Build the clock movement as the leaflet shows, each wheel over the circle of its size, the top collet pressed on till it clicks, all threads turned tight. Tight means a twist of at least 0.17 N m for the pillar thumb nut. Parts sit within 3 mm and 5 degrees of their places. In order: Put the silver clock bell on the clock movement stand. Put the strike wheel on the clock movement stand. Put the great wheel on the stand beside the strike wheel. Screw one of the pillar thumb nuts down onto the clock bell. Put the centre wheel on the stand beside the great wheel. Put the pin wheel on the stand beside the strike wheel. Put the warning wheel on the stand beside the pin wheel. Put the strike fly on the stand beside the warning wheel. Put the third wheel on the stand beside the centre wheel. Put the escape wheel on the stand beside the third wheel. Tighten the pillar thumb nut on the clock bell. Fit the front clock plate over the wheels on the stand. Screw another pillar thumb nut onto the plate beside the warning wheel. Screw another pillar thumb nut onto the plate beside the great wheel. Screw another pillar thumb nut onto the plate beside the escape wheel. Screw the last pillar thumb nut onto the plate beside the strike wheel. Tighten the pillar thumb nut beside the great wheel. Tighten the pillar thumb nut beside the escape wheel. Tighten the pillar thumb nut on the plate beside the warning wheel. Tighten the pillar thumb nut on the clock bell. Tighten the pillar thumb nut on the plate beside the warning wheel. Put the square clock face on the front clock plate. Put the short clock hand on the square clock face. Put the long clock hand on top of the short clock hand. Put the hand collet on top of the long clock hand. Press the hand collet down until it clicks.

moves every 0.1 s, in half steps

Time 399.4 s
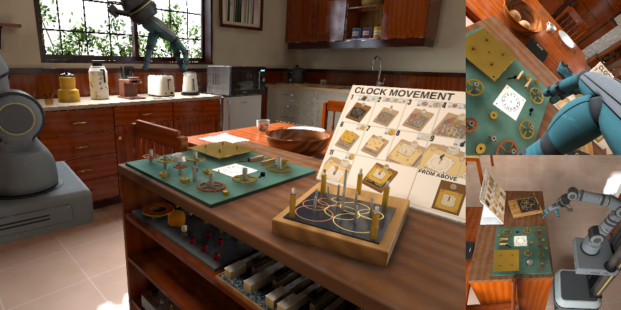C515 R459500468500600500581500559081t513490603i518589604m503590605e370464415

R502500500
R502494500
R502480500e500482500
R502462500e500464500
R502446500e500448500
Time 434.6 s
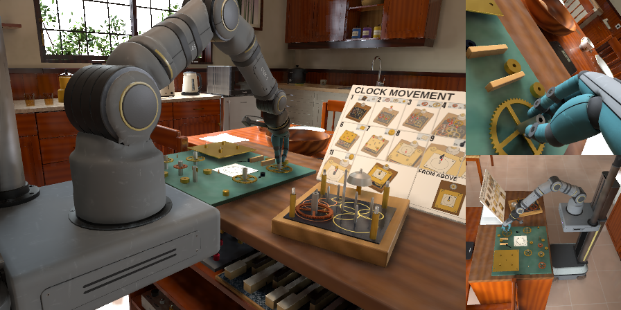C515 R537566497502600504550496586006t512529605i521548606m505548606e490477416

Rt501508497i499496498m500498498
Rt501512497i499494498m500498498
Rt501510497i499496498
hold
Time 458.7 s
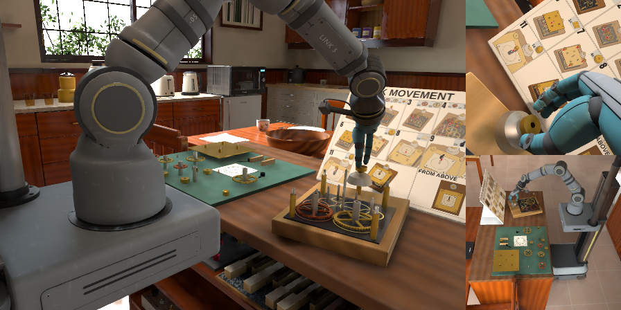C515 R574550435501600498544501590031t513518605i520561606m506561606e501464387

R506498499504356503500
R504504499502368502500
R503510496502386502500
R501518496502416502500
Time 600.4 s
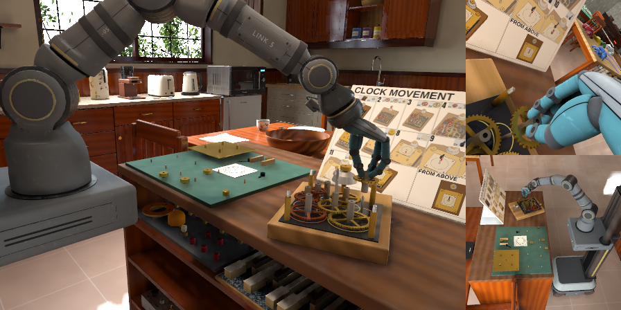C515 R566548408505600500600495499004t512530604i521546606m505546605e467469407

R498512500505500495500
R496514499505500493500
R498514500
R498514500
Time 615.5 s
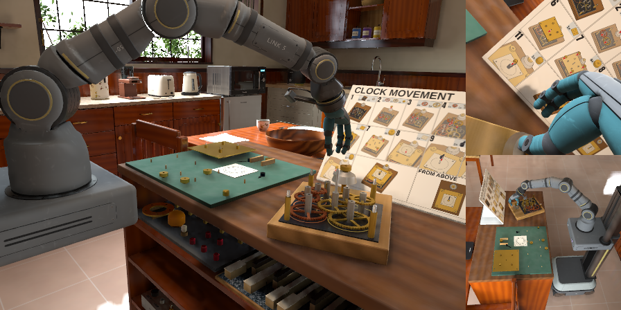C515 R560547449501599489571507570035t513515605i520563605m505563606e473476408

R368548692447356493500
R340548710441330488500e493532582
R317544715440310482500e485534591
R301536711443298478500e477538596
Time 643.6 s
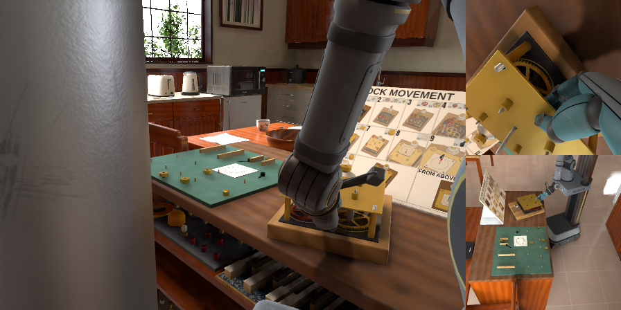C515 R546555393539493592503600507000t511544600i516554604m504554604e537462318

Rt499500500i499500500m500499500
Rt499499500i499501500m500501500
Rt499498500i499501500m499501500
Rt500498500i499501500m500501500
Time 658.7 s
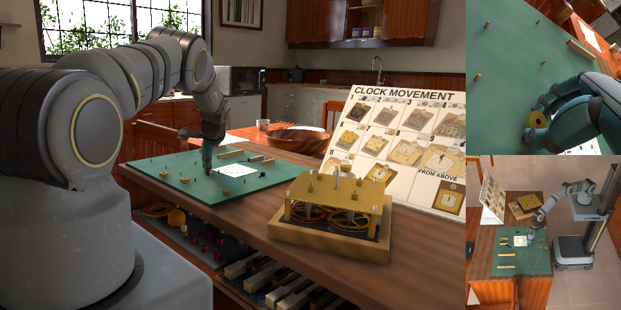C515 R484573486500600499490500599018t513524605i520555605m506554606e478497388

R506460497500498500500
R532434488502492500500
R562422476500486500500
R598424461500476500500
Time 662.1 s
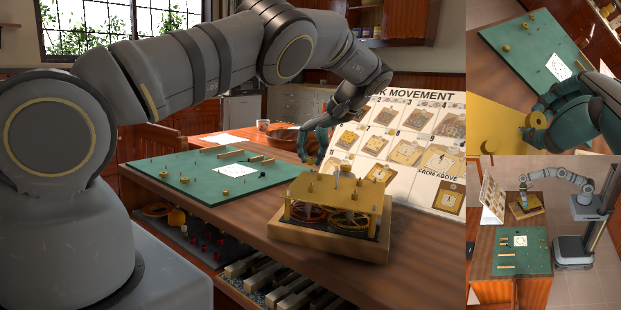C515 R545549432500600500433500575018t513524604i520554605m505554605e512491359

R500514498
R500514498
R500514498
R500514498
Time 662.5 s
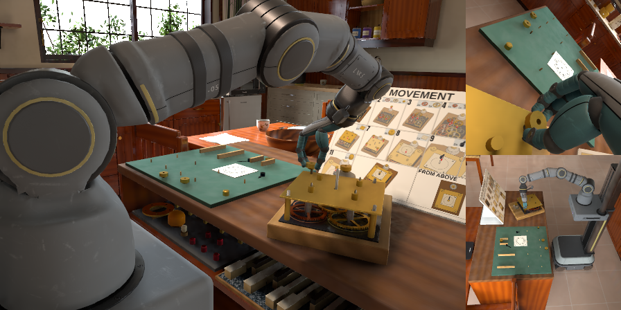C515 R545552432500600500433500575018t513524604i520554605m505554605e512491359

R500514498
R500516498t500513496i500495499m500492497
R502498500t500514496i500494499m500491497
Rt500515496
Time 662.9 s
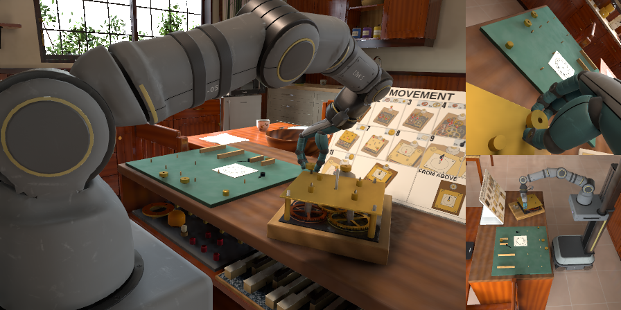C515 R545552432500600501433500575017t513525604i520554605m505554605e512492359

Rt500515495i499494498
hold
hold
hold
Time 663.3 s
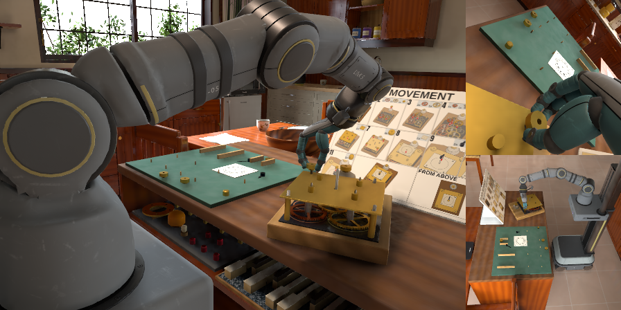C515 R546552432500600500433500575017t513524604i520553605m506554605e512492359

R500490498t500511497i499497499m499492497
R500484498t500510497m499493497
R500482498
hold
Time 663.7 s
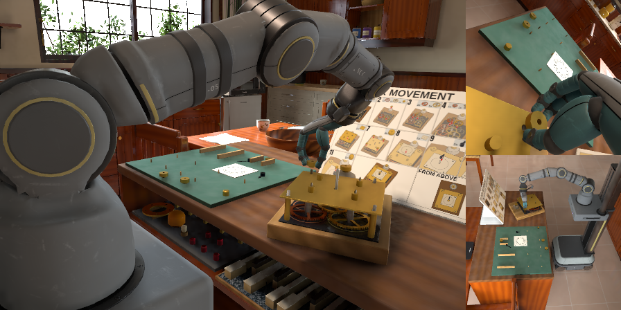C515 R546550432500600500433500575018t513524604i520554605m505554605e512491359

hold
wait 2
R500502500
R500506500
R500512500
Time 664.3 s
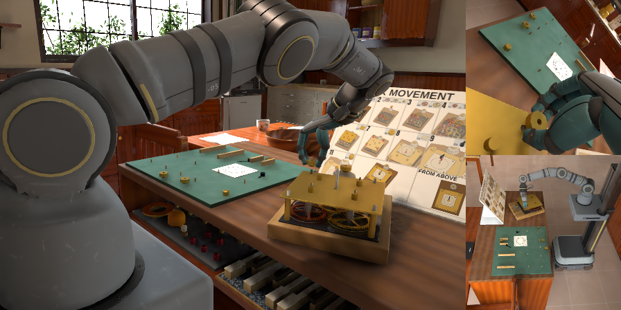C515 R546550432500600500433500575018t513524604i520554605m505554605e512491359

R500514498
R500514498
R500514498
R500514500
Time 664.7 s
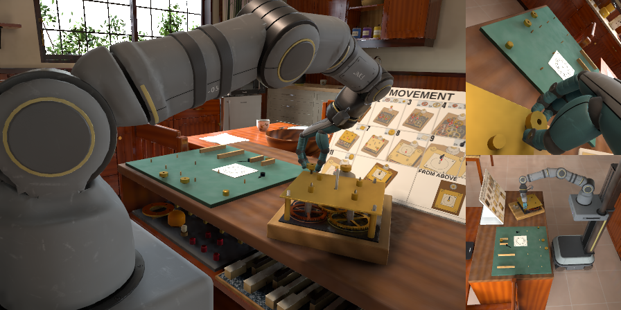C515 R546552432500600500433500575018t513524604i520554605m505554605e512492359

R500512500
hold
Rt500512497
Rt501514496m500493497
Rt501515496i499496499m500492497
Rt501516495i499495499
R500500500500506500500
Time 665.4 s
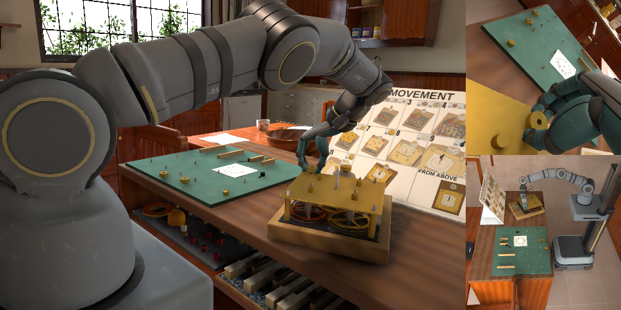C515 R546554432500600500433500575017t513524604i520553604m505553604e513492359

R500500500500524500500
R498500500500546500500
R498500500500572500500
R498500502500590500500t500513497i500497500m500493498
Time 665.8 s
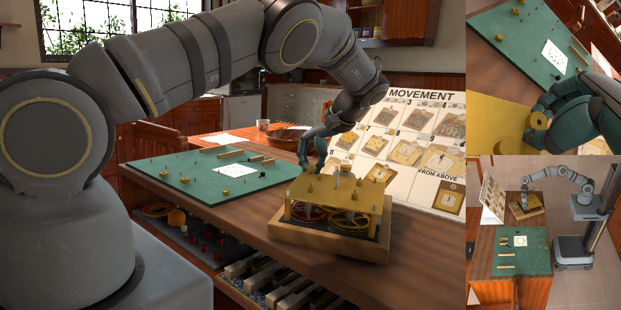C515 R545554432500600500449500586017t513523604i520553605m505553604e512485355

R498502502500600500500m500494498
R498502502500602500500t501515496i500497499m500493498
R498502500500604500500t503518495m499492497
R498502502498604500500
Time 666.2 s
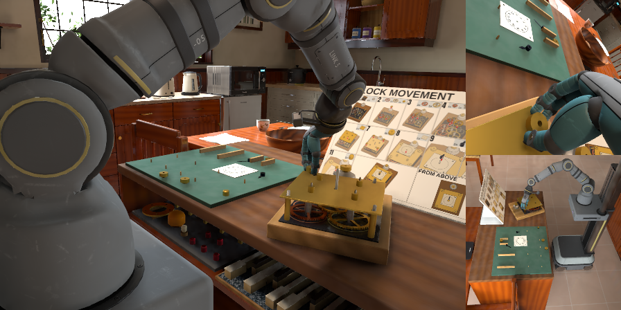C515 R545554432500600500501500600017t511523605i520552605m505553605e505472351

R498504502498604500500
R498504502500604500500i499497499
R498504502500606500500
R497502504500606500500
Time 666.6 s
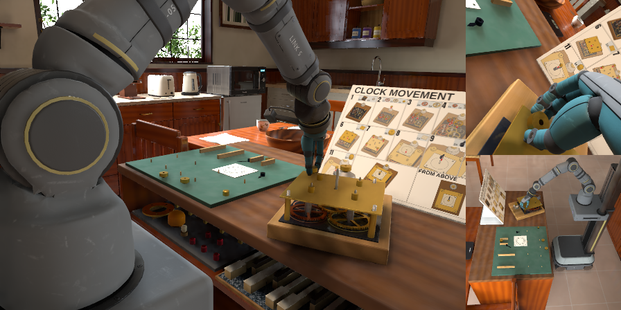C515 R545554432500600499555501584017t511525604i520553605m504554605e490465360

R499502504500606498500
R499500506500604498500
R499498506501604496500t504514495i499495498m500490496
R499498508499604496500
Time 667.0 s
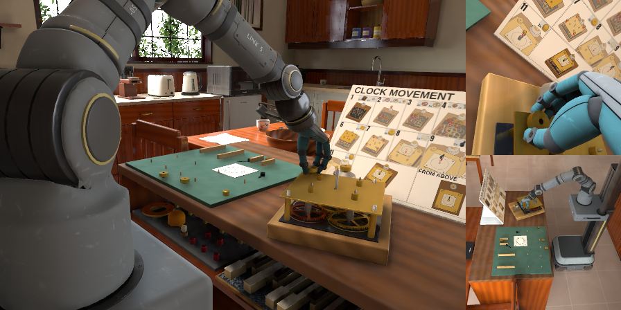C515 R545554432498600500591502541017t512525604i520554605m504554605e469470376

R499498508499604496500
R499498508498604498500
R499498508498604498500
R499498508498602498500
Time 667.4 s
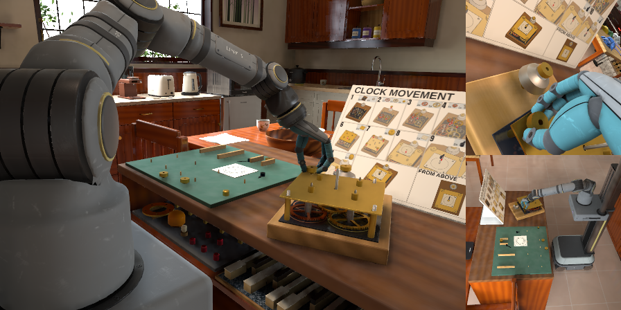C515 R545554433499600500599501485017t513525604i520553604m504554604e461484387

R499500508498592498500
R499500506498574498500
R499500506498548500500
R497500506500524500500
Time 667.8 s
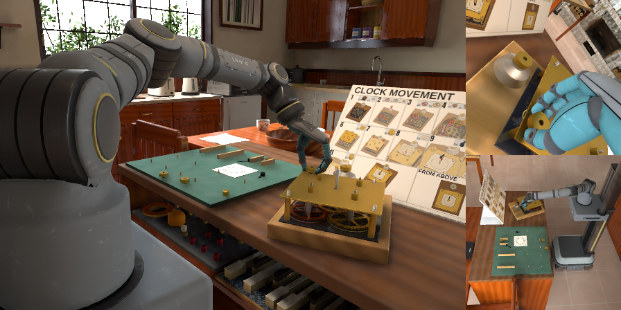C515 R546554433500600500583500444016t512525604i520553604m504555605e468495390

hold
hold
hold
R502500500500500500500
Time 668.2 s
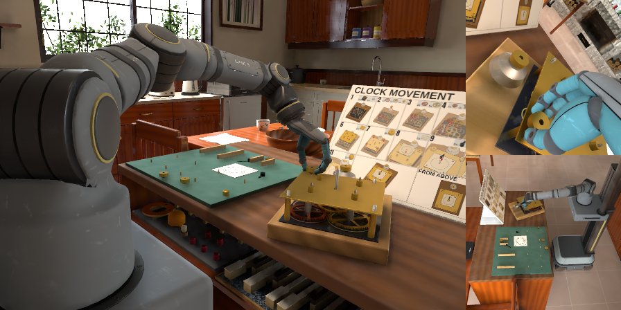C515 R546554433500600500581500441016t512525604i520553604m504555605e469496390

hold
hold
hold
hold
R502500500500500500500
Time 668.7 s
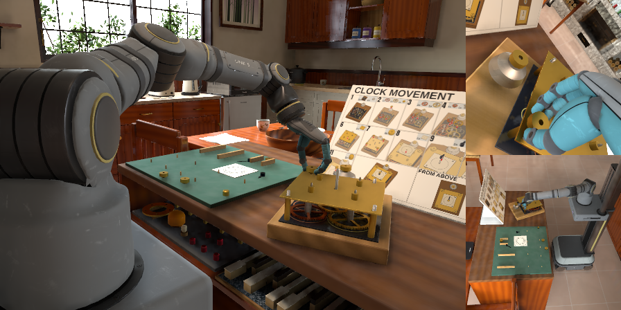C515 R546554433500600500580500441016t513525604i520553604m504554605e468496390

hold
hold
hold
R499500504t501509498i500497500m500494498
R499498508498496502500t500502500i500499500m500499500
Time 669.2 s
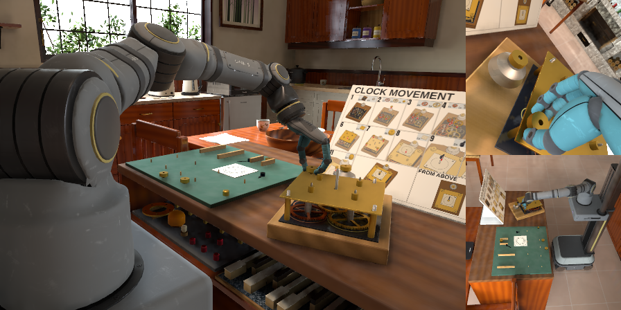C515 R546554433500600500580500440017t513524604i520553604m504554605e468496390

R499490508498492502500t500499500i500501500m500501500
R497480508498482500500t500499500i500502500m500501500
R497476506500460500500t501498500i500502500m500502500
R496476501500434500500t500497500i500503500m500501499
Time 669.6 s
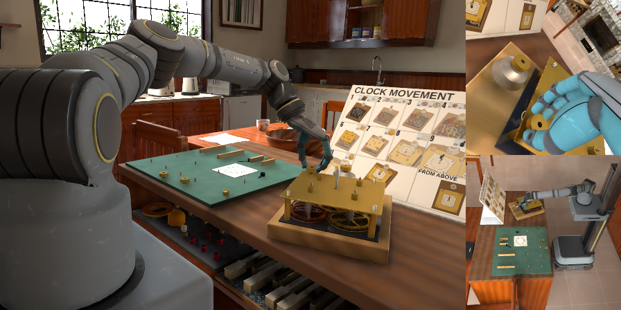C515 R546552433500600500585500447021t513523604i520555604m504558606e467494390

R496484499500404500500t500496500i500503500m500502499
R496492497500382500500i500501500
R497498495500366500500t500497500i500502500
R497502495500362500500i500503500m501502500
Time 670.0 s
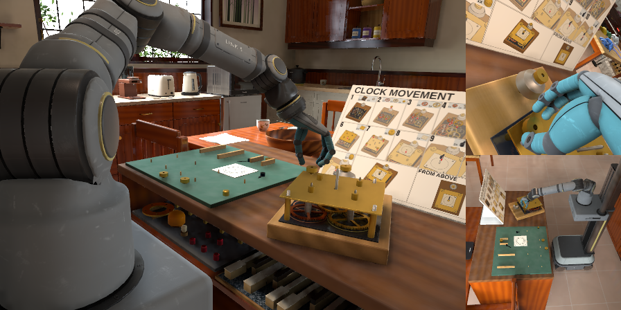C515 R545550434499600500600501502026t512520604i520557604m504560605e461479384

R499502496500364500500i500503501m501501501
R498498498502372500500
R502492500502376498500t500499500e639448386
R502488500504376499500i500501500e638478390
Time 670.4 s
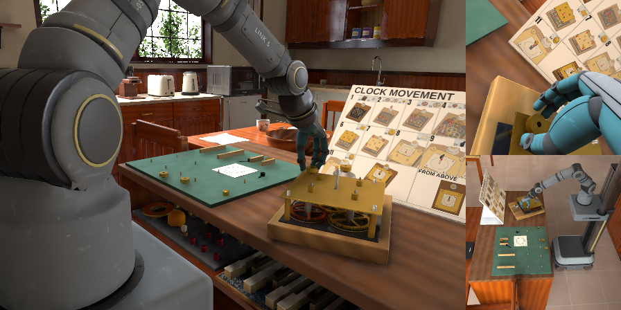C515 R544552433498600498574503567030t513518604i520560605m505561605e478465368

R506486501504374499500
R506486501506368501500m500501500
R508488499506362503500
R508490499506358503500
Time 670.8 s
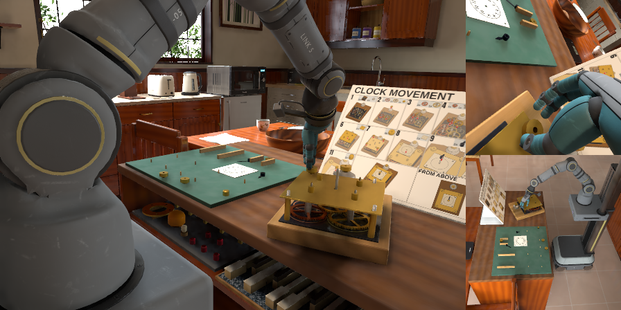C515 R544550433501600498513502599031t512518604i520561605m505561606e497468355

R510496497506362503500
R509502495504376503500
R507512493502400502500
R505520493500432502500
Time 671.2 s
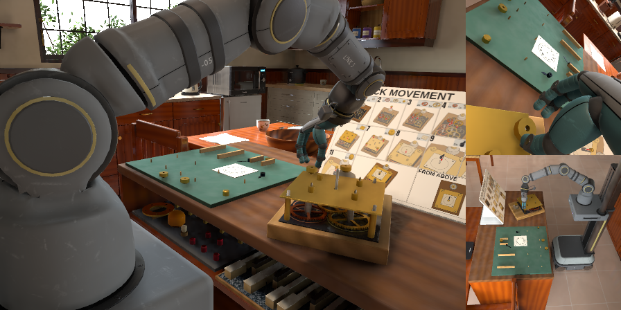C515 R545550433501600500446500584031t512518604i520561605m505562606e509484358

R503524494500462502500
R501518496
R500510498500494500500
hold
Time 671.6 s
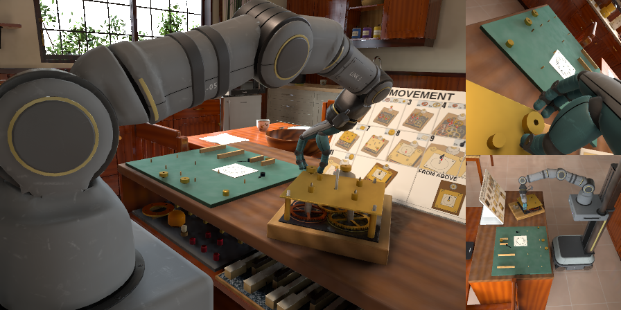C515 R546553433500600500433500574031t512518604i520561605m505562606e511492361

hold
hold
Rt500504500i500496500m500495499
R500498500500502500500i500495500
Rm500495500
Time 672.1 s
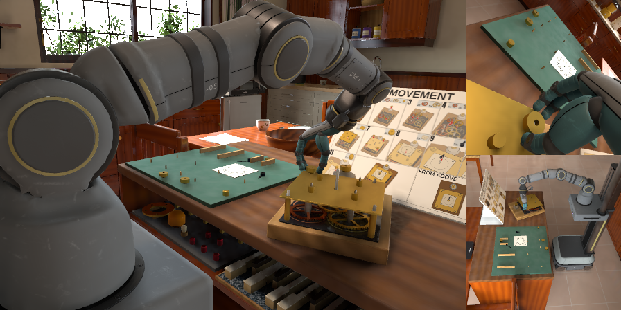C515 R546553433500600500433500574026t513520604i520558605m505558605e511492361

R500498500500506500500t500499500i500495500m500496500
R500498500500522500500i500495500m500496500
R500500500500544500500i500495500m500495500
R502500498500568500500i500495500m500495500
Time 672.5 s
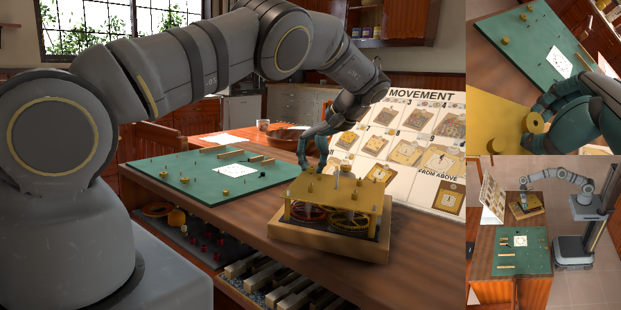C515 R546553433500600500437500578023t512519604i520554605m505554605e511488359

R502500498500586500500i500495500m500496500
R500498498500598500500i500500499m500495500
R500498498500602500500i500501499m500495500
R501498496500604500500t501502500i500498500m501500500
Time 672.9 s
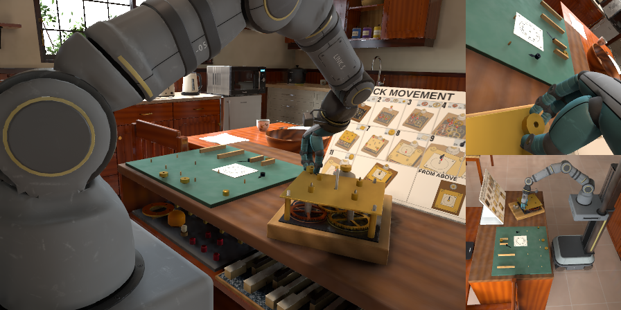C515 R546553433500600499485501599020t512518604i520551605m505549606e505475354

R501500496500604500500t502509499i499495499m500498498
R501502496500604500500t502515497i499492498m500494496
R502502498500606498500t502517496i498491497m499490495
R502500498500604498500
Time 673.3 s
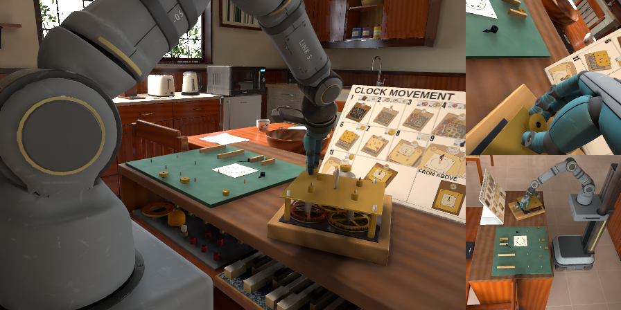C515 R546554433499600499534501594017t512521604i520549605m506551605e494466358

R502500498500604498500
R503500496500604500500
R500498498498606498500t502514496
R500496498498606498500e366580605
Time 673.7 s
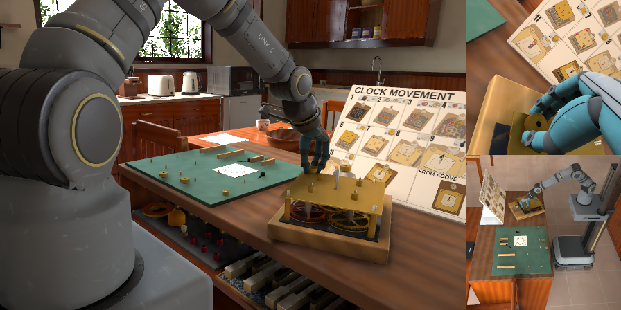C515 R546554433498600500584502555017t513521604i520550605m506551605e474467373

R500494500499604496500
R498494502499604496500
R498496502499604496500
R498496502498604498500t499515496
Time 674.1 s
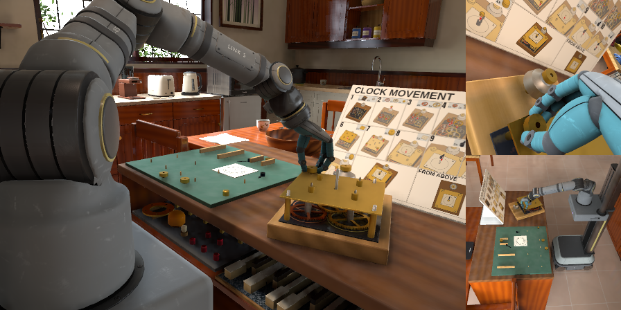C515 R546554432499600501600501501017t513521604i520549605m506551605e460482386

R496496501498602498500t500513497i499493498m499491496
R496498501498594500500t501515496i499492497
R496498501498578500500m499490495
R496498501498552500500i498493497
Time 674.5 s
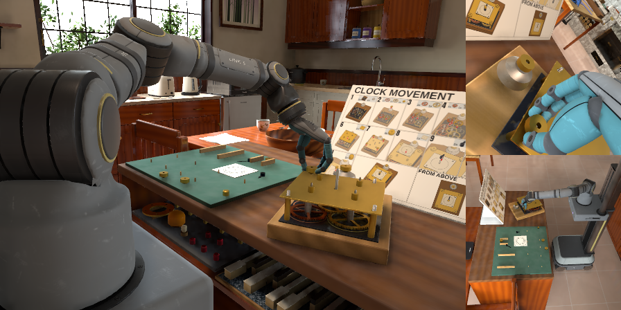C515 R546554432500600501587500450016t511521604i521548605m505552606e464495391

R496498501498528500500m500489495
hold
hold
hold
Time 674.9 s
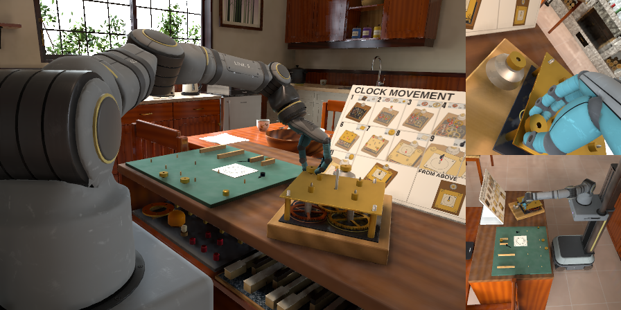C515 R546554432500600500580499440017t511521604i520549605m506552606e468498391

Rt503514497m499488495
R500498498500500500500
hold
hold
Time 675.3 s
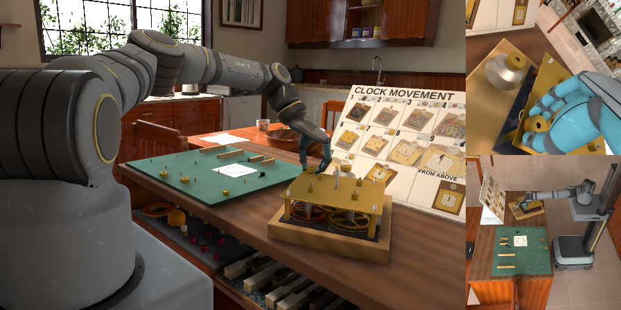C515 R546554432501600500579499439017t512521604i520549605m506551606e468498391

hold
R497498504500498502500t503513496i499494498m499490495
R495496505502496502500t501506499i500497499m499496498
R495488505502492502500t500499500i500501500m500501500
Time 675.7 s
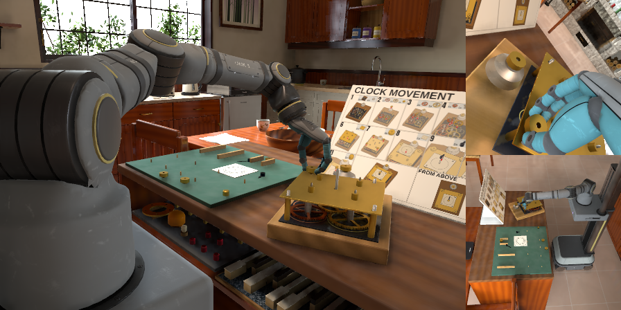C515 R546554432500600500580500440017t512521604i520550605m505552606e468498391

R495480503502484502500
R497474504500462500500t500497500i499501500m501500500
R498478500500436500500t500497500i499501499m500500499
R500484500500404500500t500495500i500503500m500502499
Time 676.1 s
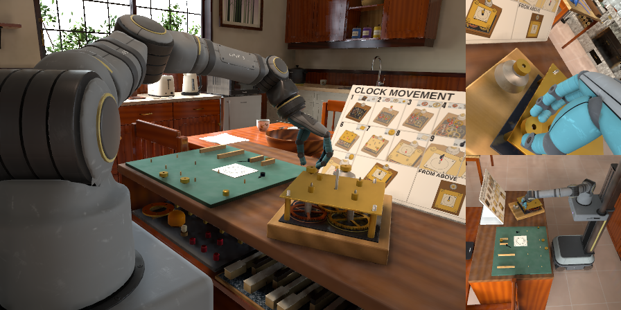C515 R546550433500600500591501459022t512519604i519551605m506554606e464493390

R500492498500380500500t500495500i500509500m500508499
R501500496500366500500t501498500m500507499
R499502496500360500500t501501500i500506500
R499502496500364500500i500503500
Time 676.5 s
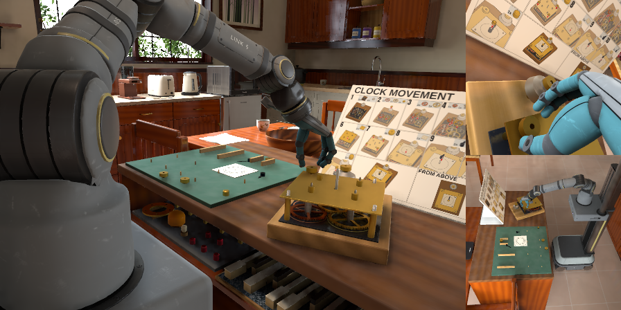C515 R546551432498600499596502529032t512516604i520560605m506561605e462476382

R500498500502370498500
R502492502502376498500
R503488505504376499500
R504486503504374499500
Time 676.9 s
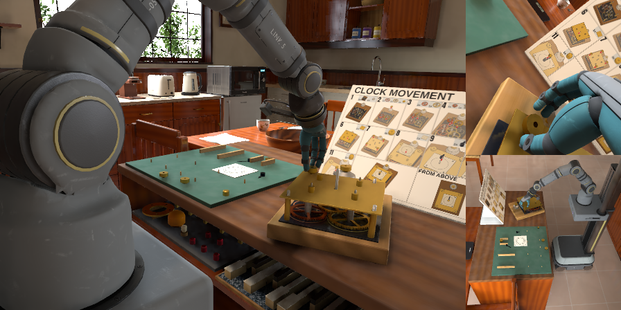C515 R545552432499600497563503578032t512517604i520561605m506561605e482464365

R506486503506368501500e623532428
R506488501506362501500e609558457
R506490501506358503500
R504498499506362503500
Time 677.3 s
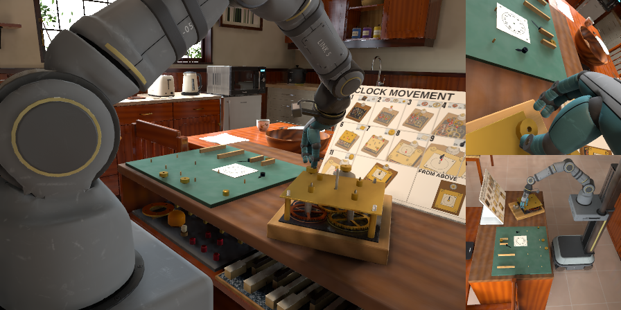C515 R545550433501600498485502599032t512517604i520561605m506561605e500471356

R505504497504376503500
R505514495502398502500
R503522494500430502500
R501524494500460502500
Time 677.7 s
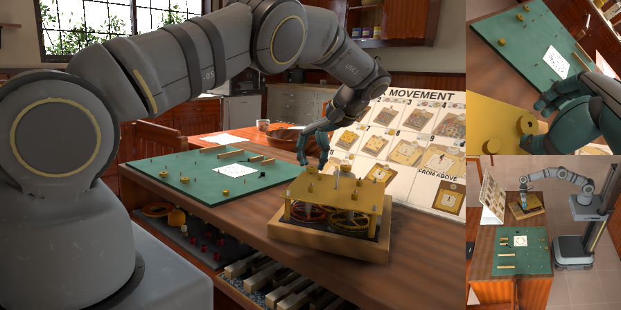C515 R546552433500600500436500577032t512517604i520561605m506561605e509488361

hold
hold
R500504498500498500500
hold
